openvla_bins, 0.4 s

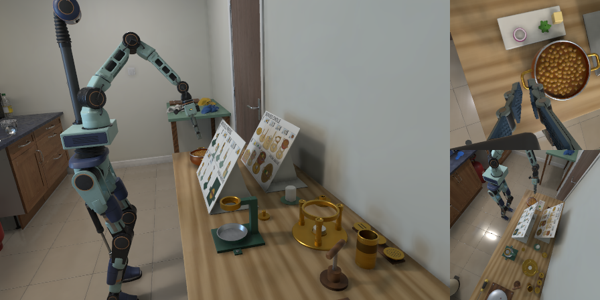R -150 -84 1670, 30 94 15, 17 10 -98, 15. Base. Camera 565, -6 -95 -31

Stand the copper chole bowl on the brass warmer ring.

128 146 135 127 128 129 27 128 128 128
